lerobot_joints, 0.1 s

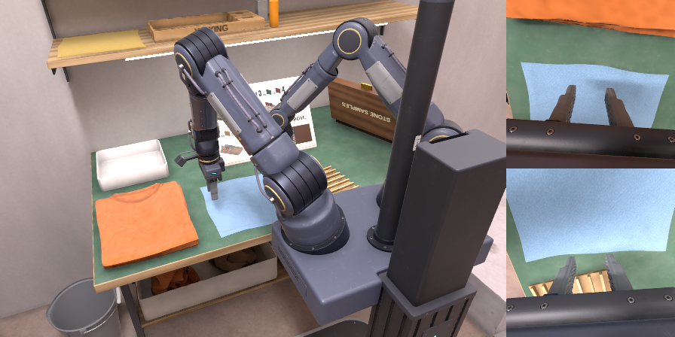R joints -44 61 -12 93 -9 39 -45, 417 70 901, 0 0 -100, 100 -1 0, 40. L joints 12 35 -6 110 -30 33 -82, 420 311 902, 0 0 -100, 100 -1 0, 40. Torso joints 591. Base. Camera -533 509 1614, 79 -28 -55, -36 -93 -4
{"right_j1.pos": -43.6, "right_j2.pos": 60.7, "right_j3.pos": -12.1, "right_j4.pos": 93.3, "right_j5.pos": -8.8, "right_j6.pos": 38.7, "right_j7.pos": -45.5, "right_grip.pos": 37, "left_j1.pos": 12.2, "left_j2.pos": 35.3, "left_j3.pos": -5.7, "left_j4.pos": 109.5, "left_j5.pos": -30.3, "left_j6.pos": 33.0, "left_j7.pos": -82.2, "left_grip.pos": 36, "t1.pos": 591.3, "forward.pos": 0.0, "left.pos": 0.0, "turn_left.pos": 0.0}

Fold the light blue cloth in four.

{"right_j1.pos": -42.7, "right_j2.pos": 64.7, "right_j3.pos": -12.1, "right_j4.pos": 92.6, "right_j5.pos": -9.0, "right_j6.pos": 35.5, "right_j7.pos": -44.7, "right_grip.pos": 37, "left_j1.pos": 13.3, "left_j2.pos": 40.0, "left_j3.pos": -6.5, "left_j4.pos": 108.1, "left_j5.pos": -31.7, "left_j6.pos": 29.4, "left_j7.pos": -82.4, "left_grip.pos": 36, "t1.pos": 591.1, "forward.pos": 0.0, "left.pos": -0.1, "turn_left.pos": 0.0}
